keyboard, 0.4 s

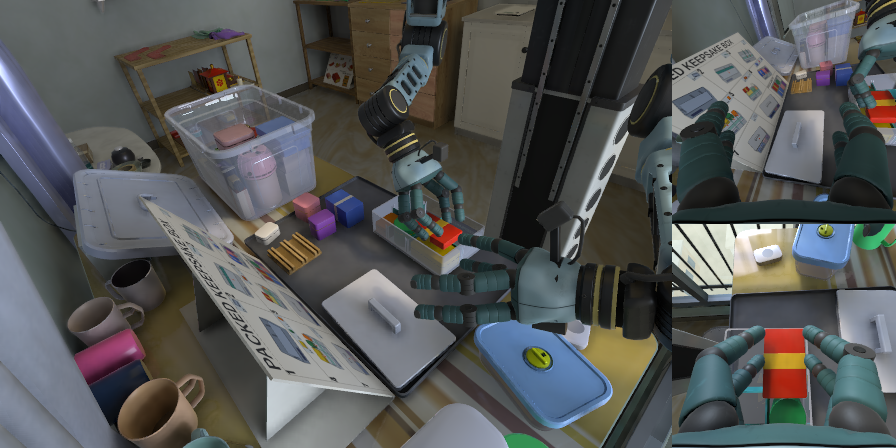R 137 416 483, 38 76 -53, -80 -1 -60, 38, tips 19 -27 131, 19 27 131, -19 31 131, -19 -30 131. L 100 336 296, -80 28 54, 60 28 75, 112, tips 19 66 131, 19 -66 131, -19 -66 131, -19 66 131. Base. Camera 513, -8 63 77, 99 12 0

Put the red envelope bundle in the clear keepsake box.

R> a1 f6 s1 i1 j1 z15 thumb 0 -8 0 index 0 7 0 middle 0 7 2 ring 0 -7 2
